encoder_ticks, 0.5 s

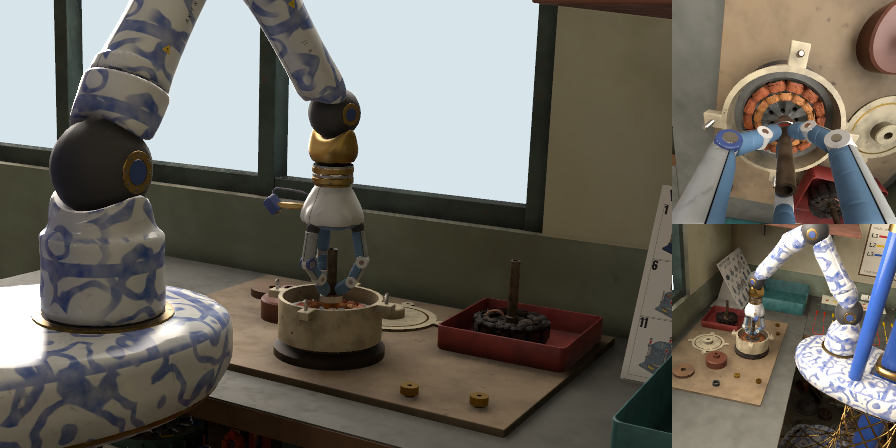R joints -23 27 -13 118 9 36 -5, 448 84 113, 0 0 -100, 99 16 0, 10, tips 0 -12 144, 12 6 145, -13 7 145. Torso joints 558. Base. Camera -406 -1039 473, 60 78 -19, 80 -60 3
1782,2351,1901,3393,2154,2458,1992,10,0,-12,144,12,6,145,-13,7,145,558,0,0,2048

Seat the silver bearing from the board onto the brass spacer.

1782,2349,1901,3390,2154,2467,1997,11,0,-13,144,13,6,145,-14,7,145,557,0,0,2048
